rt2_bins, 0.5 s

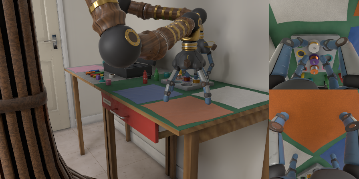R 513 -287 858, 0 0 -100, 0 100 0, 195, tips 0 -110 179, 109 0 179, 0 109 179, -109 0 179. L 717 -116 886, 0 0 -100, -71 -71 0, 61, tips 0 40 178, 40 0 179, 0 -40 179, -40 0 179. Base. Camera -126 -1003 1134, 46 85 -26, 87 -48 -3

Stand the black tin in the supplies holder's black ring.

0 128 128 128 128 128 128 0 128 128 128 128 128 128 128 128 128 128 128 128 117 167 164 128 128 128 175 128 128 128 128 128 128 128 128 128 128 128 128 128 128 128
